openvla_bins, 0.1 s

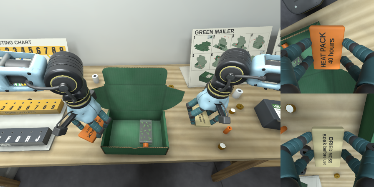R 218 84 485, 0 67 75, -100 -1 1, 46, tips 19 -30 131, 19 32 131, -19 32 131, -19 -31 131. L -153 105 442, -1 66 75, -92 -30 26, 49, tips 19 32 131, 19 -33 131, -19 -33 131, -19 32 131. Base. Head 0 48. Camera 560, 0 -66 -75

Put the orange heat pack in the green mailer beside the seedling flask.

128 128 128 128 128 128 73 128 128 128 128 128 128 128 128 128 128 128 128 141 126 136 128 118 118 79 128 128 128 128 128 128 128 128 128 128 128 128 128 128 128 128 128
